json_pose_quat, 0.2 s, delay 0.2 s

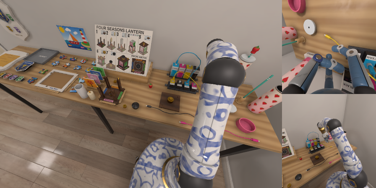R 570 -143 125, -10 -38 -92, 46 80 -38, 26, tips 0 29 102, 15 8 146, -15 8 146. Base. Camera 12 171 629, 59 16 -79, 27 -96 0
{"arm": {"position": [0.570, -0.143, 0.125], "rotation": [0.004, -0.243, -0.949, 0.201], "gripper": 0.026, "thumb": [0.000, 0.029, 0.102], "index": [0.015, 0.008, 0.146], "middle": [-0.015, 0.008, 0.146]}, "base": [0.000, 0.000, 0.000]}

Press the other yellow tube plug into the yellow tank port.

{"arm": {"position": [0.570, -0.160, 0.063], "rotation": [0.048, -0.194, -0.949, 0.242], "index": [0.015, 0.008, 0.147]}}
